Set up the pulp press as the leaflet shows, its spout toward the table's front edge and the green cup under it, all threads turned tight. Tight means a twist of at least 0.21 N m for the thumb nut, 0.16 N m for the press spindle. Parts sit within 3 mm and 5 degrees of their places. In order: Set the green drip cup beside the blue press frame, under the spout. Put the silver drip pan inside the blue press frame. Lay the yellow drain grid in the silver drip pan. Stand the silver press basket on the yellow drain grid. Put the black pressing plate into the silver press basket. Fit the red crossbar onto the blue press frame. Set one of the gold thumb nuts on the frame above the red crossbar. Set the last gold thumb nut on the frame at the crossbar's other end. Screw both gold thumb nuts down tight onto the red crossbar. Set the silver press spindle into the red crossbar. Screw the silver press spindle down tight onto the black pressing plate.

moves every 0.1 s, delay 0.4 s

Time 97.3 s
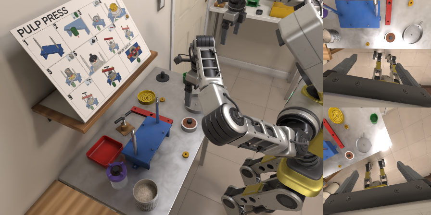C545 R575628489499600500563500578110e646588486 L532647413500600500563500578110e537605342

hold
R504503500
R511508501
R521516503e522505516
R529522505e530510522
R534526505
R535526504e535515522
R531523504500500499500e529517520
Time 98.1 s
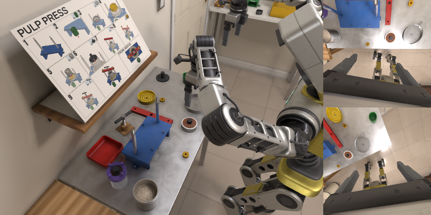C545 R578630489500600500563500578110e648588488 L532648413500600500563500578110e537605342

R525519504
R517513502
R509507501
R504503500
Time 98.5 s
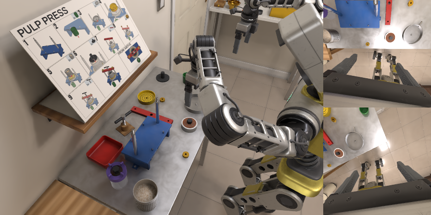C545 R593642491499600500563500578110e663594497 L532647413500600500563500578110e537605342

R502501500
hold
hold
hold
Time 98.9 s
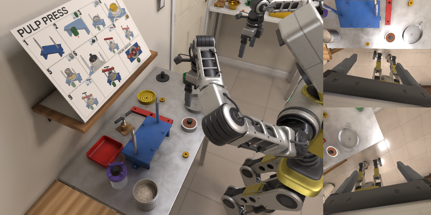C545 R599647492500600500563500578110e671598501 L532647413500600500563500578110e537605342

B501500503
B505500512
B509500525
R498501500 B514500537
L499500499 B518501547
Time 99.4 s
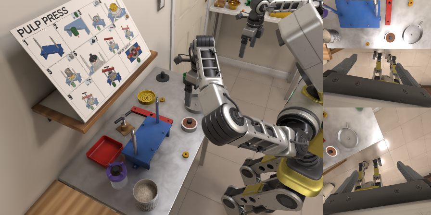C545 R600647492500600500563500578110e671598501 L532647413500600500563500578110e537605342

B521501556
L499501499 B524502564
B526502570
B527502573
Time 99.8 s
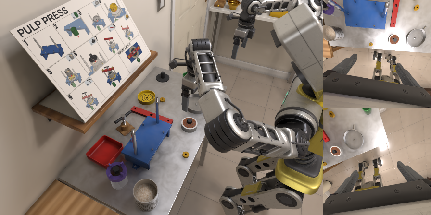C545 R588647491500600500556500583110e660598505 L527647406500600500556500583110e538605338

L500500499 B528502575
B528502574
R499500499 B527502572
B525501567
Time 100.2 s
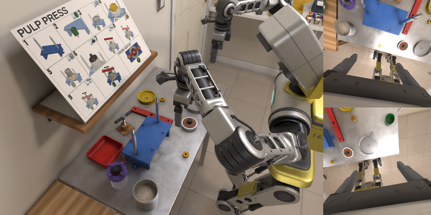C545 R560647484500600500538500592110e630598513 L518648389500600500538500592110e542606324

B522501561
R501500501 B519501553
B516501543
L500500501 B512501532
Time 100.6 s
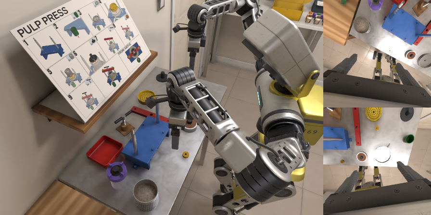C545 R531647469500600500516500599110e592598513 L512648367500600500516500599110e550606309

R501500501 B508500521
B503500509
L500499501
R501499501
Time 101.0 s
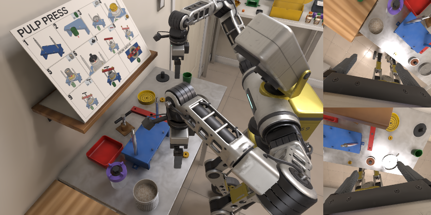C545 R514647456500600500501500600110e566598508 L511648352500600500501500600110e558606300

hold
hold
hold
hold
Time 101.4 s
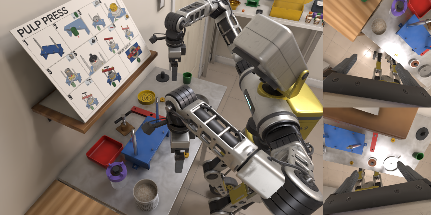C545 R512647454500600500498500600110e560598507 L511647350500600500498500600110e560606299

R503506508500501500500e501509509 L496508499
R506514518500503500488e503518519 L490519499
R508523529500505500500 L484530499500499500500
R511528536500507500487 L480538497
R513530538500507500500 L478542496500499500500
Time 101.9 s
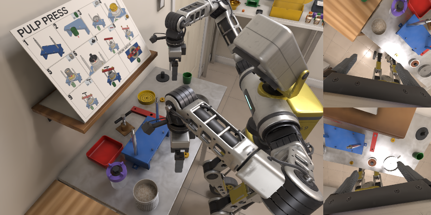C545 R512647454500600500499500600110e560598507 L510648350500600500499500600110e560606299

R513531539500507500500e520539530 L477543496e485513503
R513531540500507499500 L477543497500499500500e485513505
R513532540500507499500 L477543497500498501500e484515506
R513531540500507500500e526545519 L477543496e483517507
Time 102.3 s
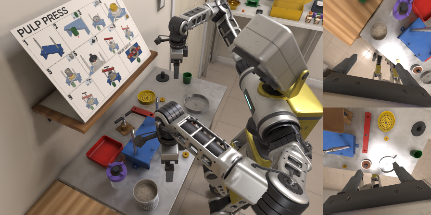C545 R516658468500600500507500600086e565608518 L503662349500600500497500600110e555610299

R513530540501508500500 L477542496500499500500e483517508
R513531540501508500500 L480537498500499500500e484516508
R513531539500507500500 L485529498e488513506
R513531539500507500500 L490519498
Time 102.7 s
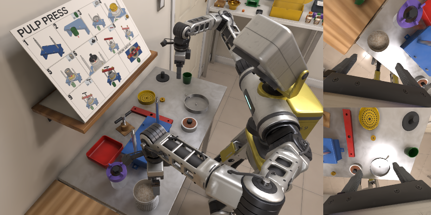C545 R522672485500600499518501598086e575626530 L493681347500600500495500600110e548616301

R513531540501507500500e531528500 L495510499
R513531540501507500500e531519498 L498504500
R514530540500507500500e527514496 L499502500
R512527536500507500500e524511496
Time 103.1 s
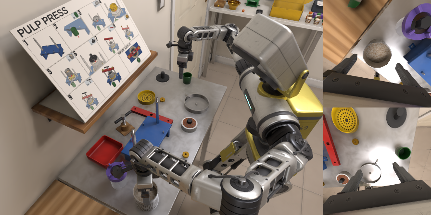C545 R528686503500600499529501596086e589645535 L485697346501600500494500600110e541623304

R510523531501506500500e518510496 L499500500500499500500
R507516521501504500500
R503509511
R501504505500501500500
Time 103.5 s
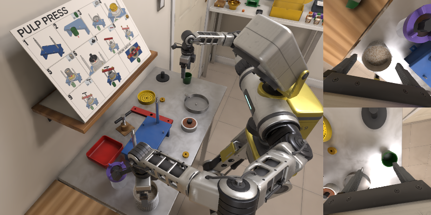C545 R534699521500600499540501592086e602656534 L484698346500600500494500600110e540625305

R500502502
R500501501
hold
hold
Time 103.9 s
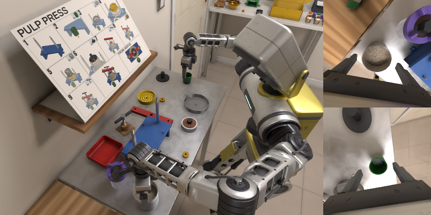C545 R536705529500600500544500590086e608659533 L484699346500600500494500600110e540625305

R501507500
R502515500
R502519500
R501519500
R500514500
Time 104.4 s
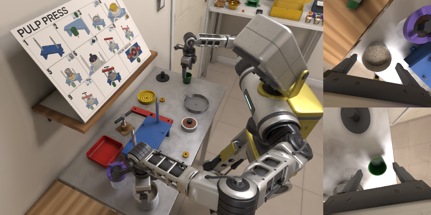C545 R536706530500600500545500590086e608659533 L484698346500600500494500600110e540625305

R500508500501500501500
R500504500
R500503500500500500500
hold
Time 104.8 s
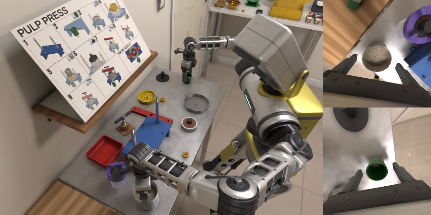C545 R537713530500600500545500590086e609659533 L483698346500600500494500600110e540625305

hold
R500499500500500500465
Re500505499
hold
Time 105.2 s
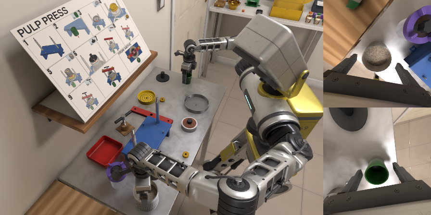C545 R537716530500600500545500590086e609658533 L484698346500600500494500600110e540625305

hold
R500500500500500500495
hold
hold
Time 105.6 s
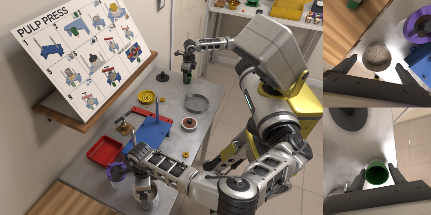C545 R537716530500600500545500590054e609659533 L483698346500600500494500600110e540625305

R500490499
R500479496
R498475481
R495476465
R493482454
R492488450e477488505
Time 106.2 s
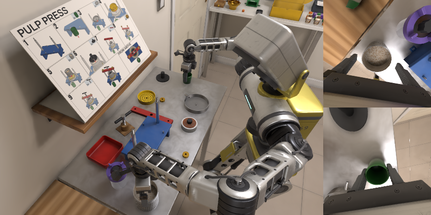C545 R537714530500600500545500590054e609660533 L483698346500600500494500600110e540625305

R492492448e471486504
R492494448
R492494448
R492495448
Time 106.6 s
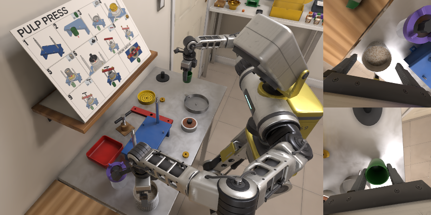C545 R535704516500600501545499590054e605656534 L484698346500600500494500600110e540625305

R492495448
R492495448
R491495447e447467479
R490496447
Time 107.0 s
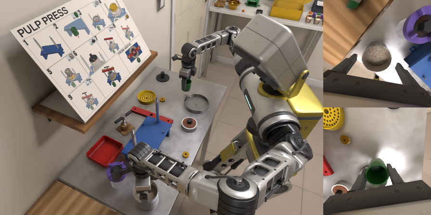C545 R531701493500600501545499590054e590647535 L483698346500600500494500600110e540625305

R490497448
R491498447
R490499447
R489501447e458486454
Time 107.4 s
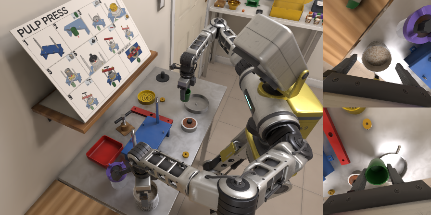C545 R528699470500600501544499590054e567634529 L484698346500600500494500600110e540625305

R488504447
R488506448500500501500
R486510450
R483513451
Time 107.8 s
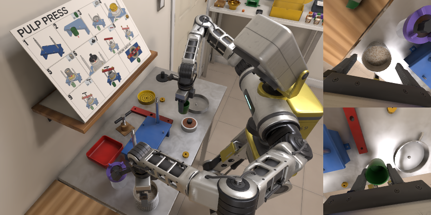C545 R524698447500600501545499590054e545625513 L483698346500600500494500600110e540625305

R479517453e480509454
R477519456
R476519461
R477518467
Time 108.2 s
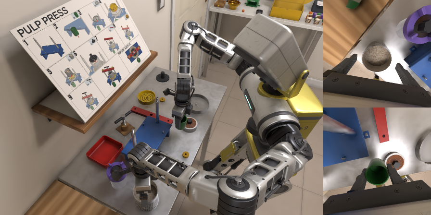C545 R519701424500600502545499590054e530623491 L484698346500600500494500600110e540625305

R482513478
R488507488
R493503495
R496501498
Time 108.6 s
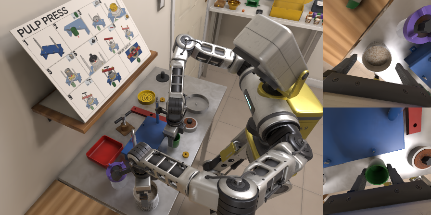C545 R511709405500600501545499590054e522629471 L483698346500600500494500600110e540625305

hold
R499500500
hold
hold
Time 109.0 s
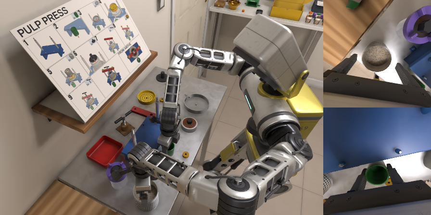C545 R505713398500600501545499590054e521633464 L483698346500600500494500600110e540625305

hold
R500501500
R500502499500500499500
R500504499
R500505499
R500505500
R500505500
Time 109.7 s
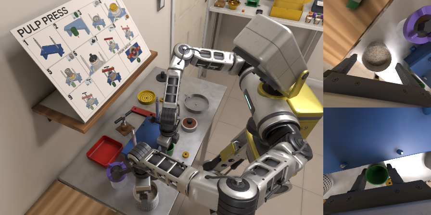C545 R505713398499600501544500590054e521633464 L483698346500600500494500600110e540625305

R500505500
R500505500
R500500500
hold
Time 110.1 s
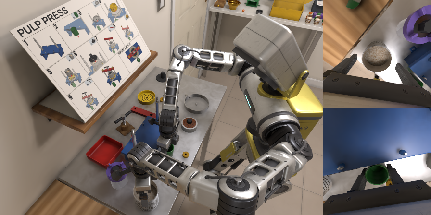C545 R505715398500600501544499590054e520635463 L483698346500600500494500600110e540625305

hold
hold
hold
hold
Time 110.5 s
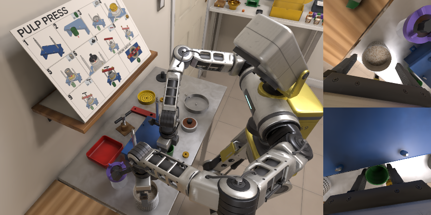C545 R505716398500600501544499590054e520635463 L484698346500600500494500600110e540625305

R500500500500500500521
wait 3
R500497500
R500488500
R500478501500501500500
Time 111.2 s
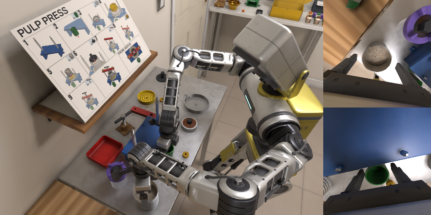C545 R505716398500600501544499590075e520635463 L483698346500600500494500600110e540625305

R502470504500503500500
R505468510500508501493
R510476523501517502500
R515487534502526502477
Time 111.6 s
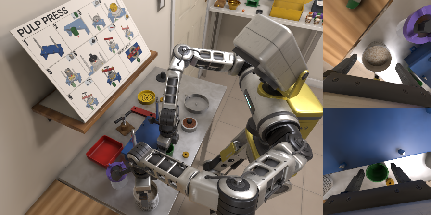C545 R505712398500600501545499589075e521634463 L483698346500600500494500600110e540625305

R516495538503529502500
R517499538503530502479e512484527
R517501539503530502500
R517501539504530501500
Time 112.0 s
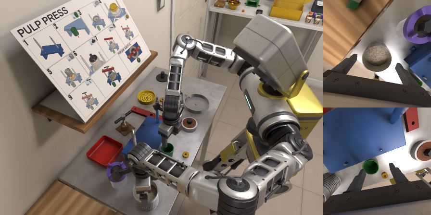C545 R508701405498600502561500579054e523626470 L484698346500600500494500600110e540625305

R516502539504530501500
R516504539504530501500
R516505540504529500500
R516505540504529500500e517497526
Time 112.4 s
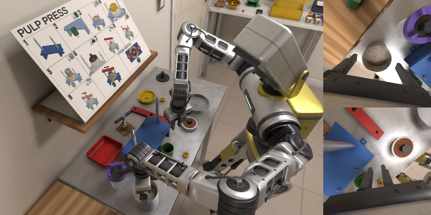C545 R516700422497600507590500544024e528619483 L484698346500600500494500600110e540625305

R515506539504530500500
R515506539504530499500e519510532
R516507539504529498500e521520536
R517507539504529498500e524525537
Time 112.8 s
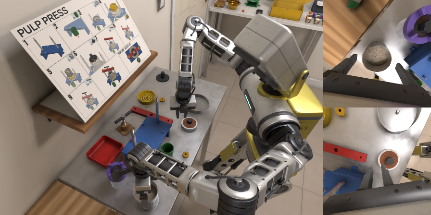C545 R523702440501599513600499500024e535618496 L483698346500600500494500600110e540625305

R516506539504529498500e529529537
R516507539504530498500e534529535
R516507538503530498500e539528531
R516507538503529497500
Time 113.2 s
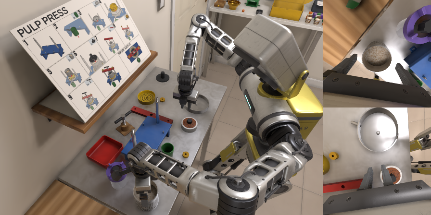C545 R530705457509598516590499456024e544622510 L483699346500600500494500600110e540625305

R516507538503529496500
R515507536502528497500
R514506533502526497500
R511505527502522497500
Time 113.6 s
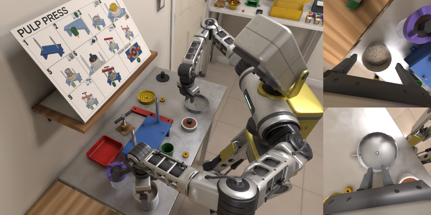C545 R537708475520597514560499420024e559634526 L484699346500600500494500600110e540625305

R507504518501514498500
R504502510500508499500
R502501505
R500501502501501500500
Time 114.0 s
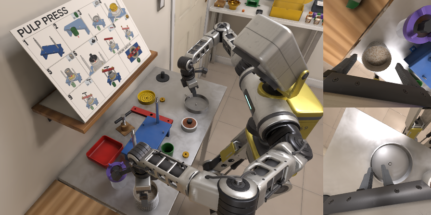C545 R543711490529595506522499403024e578643534 L484698346500600500494500600110e540625305

hold
R500500500
hold
hold
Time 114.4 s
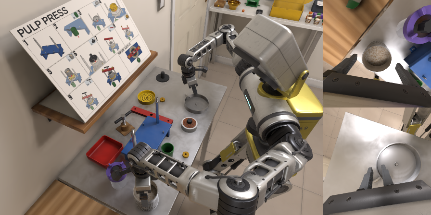C545 R545712494531595503511500401024e585646535 L484698346500600500494500600110e540625305

R499506500499499500500
R499513501
R499516501500499500500
R499514500
R499510500
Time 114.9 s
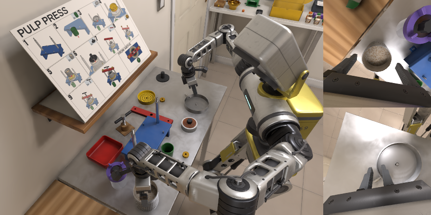C545 R545712494531595504511500401024e585646535 L484698346500600500494500600110e540625305

R500506500
R500503500
R500502500
hold
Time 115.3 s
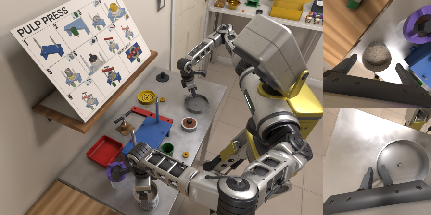C545 R544718494531595504513500401024e583646535 L483698346500600500494500600110e540625305

hold
R500500500500500500476
hold
hold
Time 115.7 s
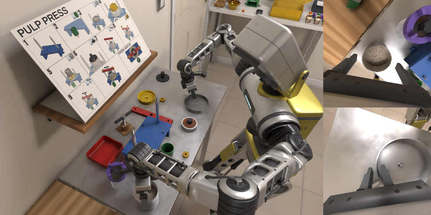C545 R544720495531595504513500401024e582646534 L483698346500600500494500600110e540625305

hold
hold
hold
R500488499500499500500
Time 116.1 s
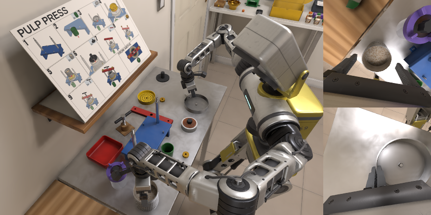C545 R544720495531595504513500401003e582646534 L483698346500600500494500600110e540625305

R500477497500497500500
R497472487500487500500
R494472475499476500500
R492477469500470500500e463488491
R492484468500469500500e459488487
R491489467499469499500e457486483
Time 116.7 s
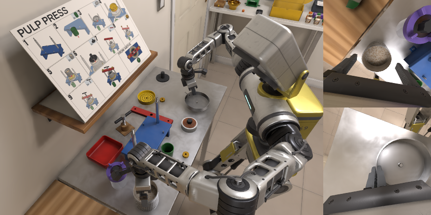C545 R544713493530595505517500401003e583646535 L484698346500600500494500600110e540625305

R490490465499469499500e456485478
R490491464499469500500e458486474
R489491464499469500500e460486470
R489492463499469500500
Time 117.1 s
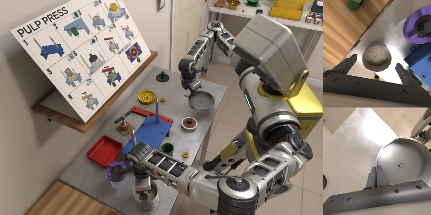C545 R541704480525595519559500419003e568640531 L483698346500600500494500600110e540625305

R488493463500469500500
R487494463500469500500
R487494462499469499500
R487494461499470499500
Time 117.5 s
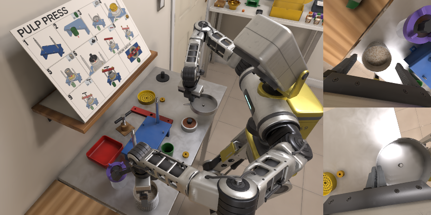C545 R536701464513595528590500456003e549634519 L484698346500600500494500600110e540625305

R487495461500470500500e480491463
R486495461500469500500
R486495461499469500500
R487496461499469500500
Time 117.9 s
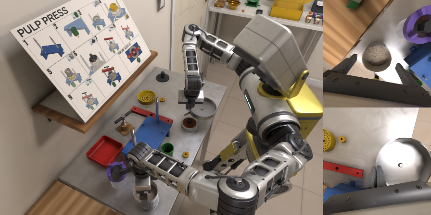C545 R531698447499595531600500503003e534630503 L483698346500600500494500600110e540625305

R487496460500469500500
R487495460500469500500
R487495460500468499500
R486496462500468499500
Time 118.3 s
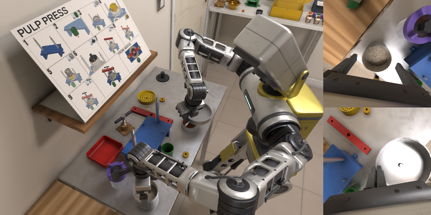C545 R524696429485595526587500549003e527628487 L483698346500600500494500600110e540625305

R485496465500469500500
R484497468500469500500e498500487
R482498471500469500500e499499490
R480499476500469500500
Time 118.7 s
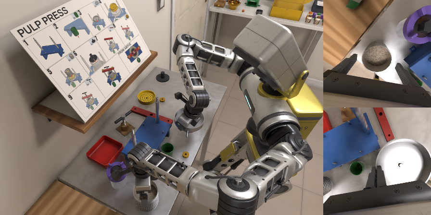C545 R519694412474595516554500584003e523628474 L483698346500600500494500600110e540625305

R479500482500468500500
R477502488500468500500
R475503493500469500500
R474504499501470501500
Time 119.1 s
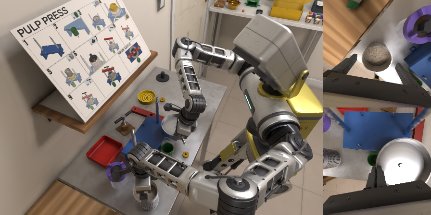C545 R511693398469595502509501600003e522628467 L483698346500600500494500600110e540625305

R475504504501473501500
R481504506500481500500
R488502505500488500500
R494501503501493501500
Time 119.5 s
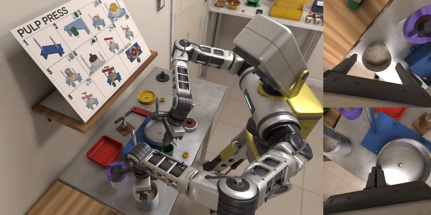C545 R500695393472595487462501592003e521632470 L483698346500600500494500600110e540625305

R498500501
hold
hold
hold
